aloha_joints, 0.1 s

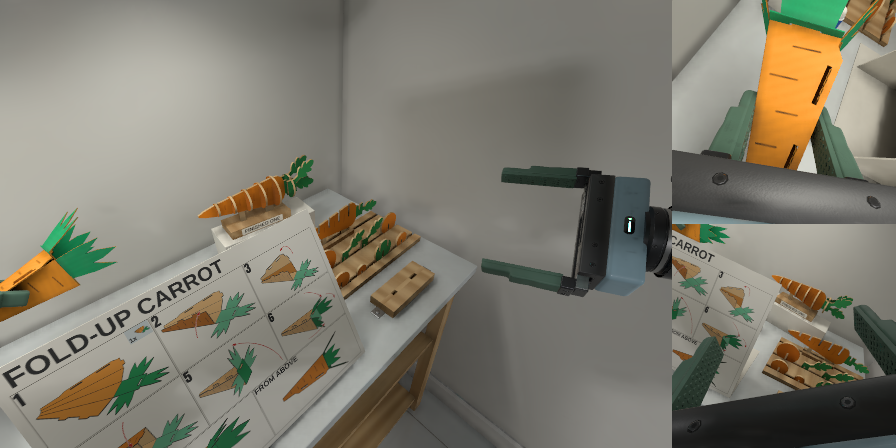R joints 56 50 -12 121 -82 51 -55, 505 -182 1132, 47 87 -17, 78 -32 53, 110. L joints 88 98 -72 107 -57 37 -32, 484 476 1003, 65 -43 -63, -46 -88 13, 44. Torso joints 427. Base. Camera 190 3 1351, 81 3 -59, 4 -100 0
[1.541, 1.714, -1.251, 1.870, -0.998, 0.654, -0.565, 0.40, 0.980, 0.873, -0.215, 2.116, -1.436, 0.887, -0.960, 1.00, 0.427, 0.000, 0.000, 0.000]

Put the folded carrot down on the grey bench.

[1.495, 1.698, -1.368, 1.836, -0.908, 0.496, -0.839, 0.32, 0.966, 0.923, -0.202, 2.147, -1.467, 0.877, -0.841, 1.00, 0.427, 0.000, 0.000, 0.000]
